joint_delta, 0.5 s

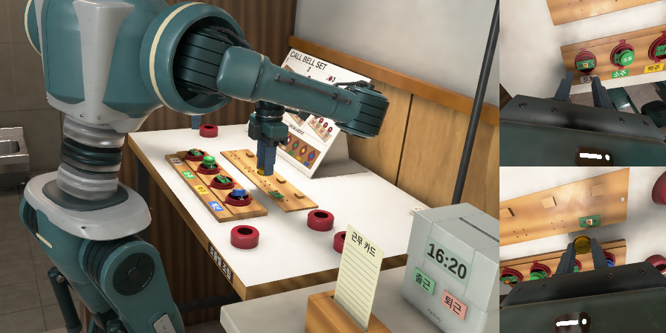R joints 71 32 -88 111 -108 88 -82, 384 -84 75, 0 0 -100, -32 -95 0, 29. L joints 88 49 -100 119 83 -80 26, 387 180 117, 0 0 -100, -69 -72 0, 36. Torso joints 464. Base. Camera -546 -920 575, 67 64 -37, 71 -70 7

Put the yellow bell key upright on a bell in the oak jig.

R480380478529471530646492 B500500500
